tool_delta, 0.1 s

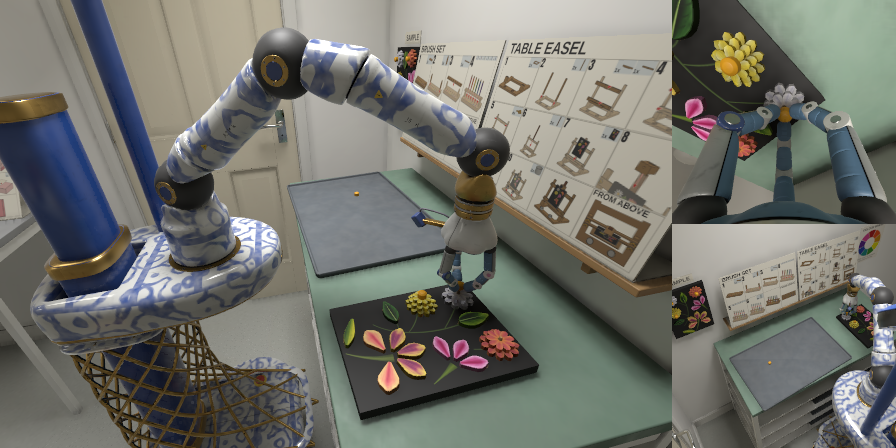R 214 407 477, 0 100 0, 89 0 46, 13, tips 0 -14 146, 14 8 146, -12 7 147. Base. Camera 470, -3 49 87, 100 6 0

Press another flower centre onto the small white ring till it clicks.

R500500500500500500487t500503499i497498498m503498498 B500500500
